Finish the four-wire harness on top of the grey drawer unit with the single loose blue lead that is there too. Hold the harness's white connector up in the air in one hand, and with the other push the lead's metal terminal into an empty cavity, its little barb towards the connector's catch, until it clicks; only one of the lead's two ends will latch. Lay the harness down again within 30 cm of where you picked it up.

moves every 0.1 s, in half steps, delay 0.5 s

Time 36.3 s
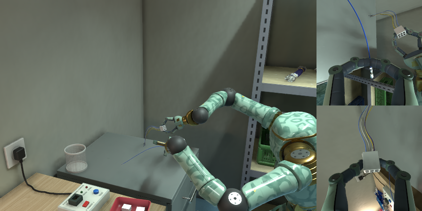C520 R505627539414543527531586460014t500490595i500515597e581606577 L507633506482543588527416547000t500505585i500497585e555639426

R512476481454518517500t500528479i500459455e493504493 L507480490532492495500
R513474480453516519500 L508478488531492496500
R513476480454516517500 L508478488531492496500
R513476480454516517500 L508478488531490496500
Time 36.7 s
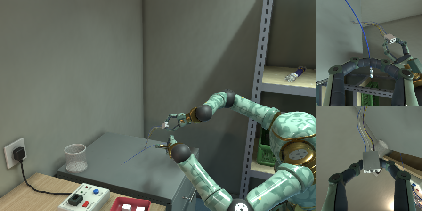C520 R508622535412540524513570430014t500490595i500515597e580608577 L508629503477522595522406527000t500505585i500497585e559645421

R512476481454514517500 L507480490531490496500
R512474481452514516500 L508480491531492496500
R513474480451512515500 L508478491531492496500
R513476480451512515500 L508478491531492496500
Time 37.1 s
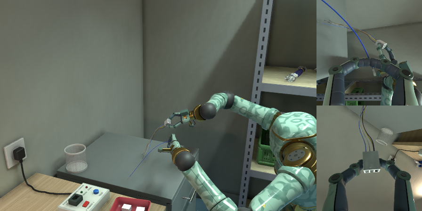C520 R510617530409536522495542409014t500490595i500515596e579609576 L509624501471500596517402506000t500505585i500497585e563650419

R512476481451512515500 L508478491531492496500
R512476481452512516500e490506485 L508480491531492496500
R513476480452512516500 L508478488531492496500
R513474480451512515500 L508478488531490496500
